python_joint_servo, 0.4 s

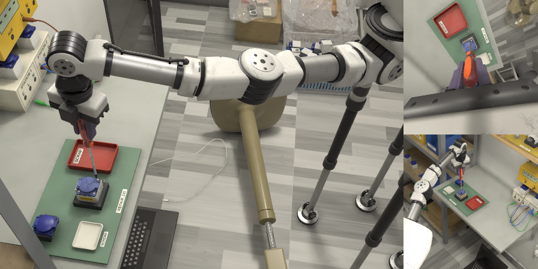R joints -14 103 81 30 -89 -102 -67, 942 -15 266, 5 -2 -100, -77 64 -5, 22. Torso joints 679. Base. Camera 883 662 1066, -18 -59 -79, -96 29 0
arm.servo_j([-0.251, 1.790, 1.407, 0.521, -1.546, -1.787, -1.162])
arm.gripper.move(0.022)
torso.move(0.679)
base.move(0.000, 0.000, 0.000)

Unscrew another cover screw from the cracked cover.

arm.servo_j([-0.246, 1.788, 1.408, 0.515, -1.544, -1.789, -0.257])
arm.gripper.move(0.000)
torso.move(0.680)
